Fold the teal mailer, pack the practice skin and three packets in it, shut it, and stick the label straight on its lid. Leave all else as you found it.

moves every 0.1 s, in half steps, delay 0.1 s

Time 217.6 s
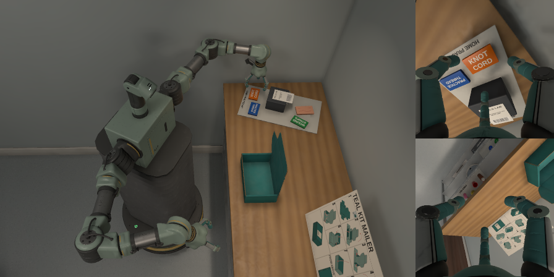C555 R498818355544588515584453528081t500451646i542524647m458524647e402766334 L570850594500600500527500596096t500554647i550471647m450471647e499787599

L498558502i496503500m504502500
L498536500t500499500i495502500m504502500
L496528499t500497500i495502500m504502500
Li495502500m504503500
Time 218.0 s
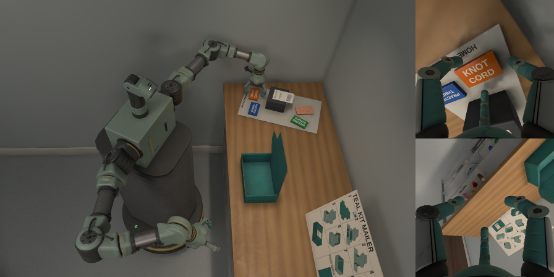C555 R498818355544588515584453528081t500451646i542524647m458524647e402766334 L570863594500600500527500596090t500554647i545474647m454474647e501788599

L498508500t500496500i496503500m504503500
L498500500t500496500i496503500m504503500
Lt500495500i496503500m504502500
Lt500495500i496502500m504502500
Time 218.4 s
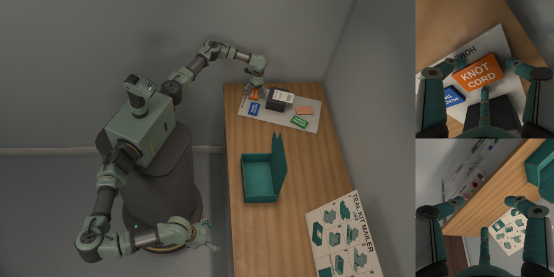C555 R498818355544588515584453528081t500451646i542524647m458524647e402766334 L570865594500600500527500596080t500550647i540477647m459477647e501789598

Lt500495500i496502500m504502500
Lt500495500i496502500m504502500
Lt500495500i496502500m505502500
Lt500495500i496502500m505503500
